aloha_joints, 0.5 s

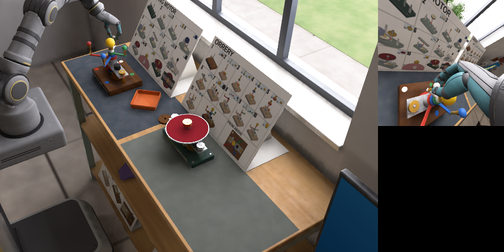R joints -28 44 22 68 126 -79 -73, 520 264 175, 0 0 -100, 67 -74 0, 8, tips 13 27 105, 20 48 105, 6 48 105. Torso joints 524. Base. Camera 2 -1208 1043, 38 64 -66, 86 -51 0
[-0.484, 0.767, 0.390, 1.182, 2.207, -1.383, -1.266, 0.11, 0.013, 0.027, 0.105, 0.020, 0.048, 0.105, 0.006, 0.048, 0.105, 0.524, 0.000, 0.000, 0.000]

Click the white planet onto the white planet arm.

[-0.485, 0.779, 0.388, 1.201, 2.199, -1.364, -1.243, 0.00, 0.014, 0.037, 0.102, 0.020, 0.044, 0.104, 0.005, 0.043, 0.103, 0.524, 0.000, 0.000, 0.000]
